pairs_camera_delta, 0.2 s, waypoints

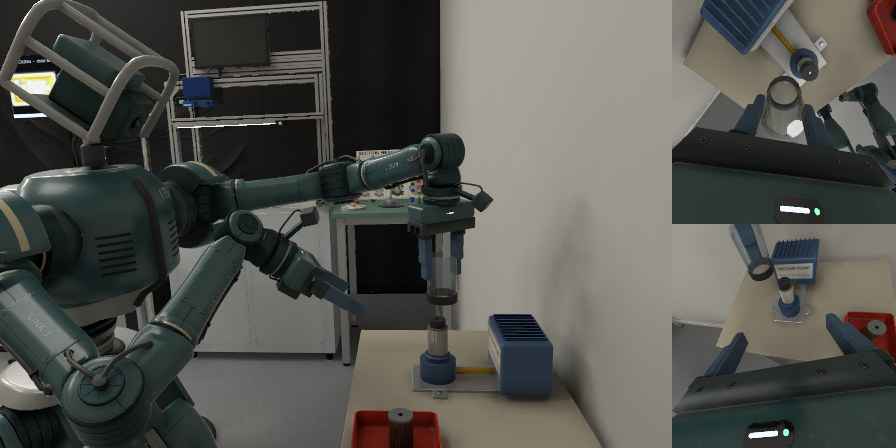R 21 119 870, 82 50 28, 22 19 -96, 110. L 187 81 936, 4 98 21, -90 13 -42, 52. Base. Camera 457, -4 -98 -20

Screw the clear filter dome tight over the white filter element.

R: position x=+0 y=+0 z=+0 | L: position x=-13 y=+15 z=-35 rotation rx=-0.5 ry=-9.8 rz=-1.9 grip=-10
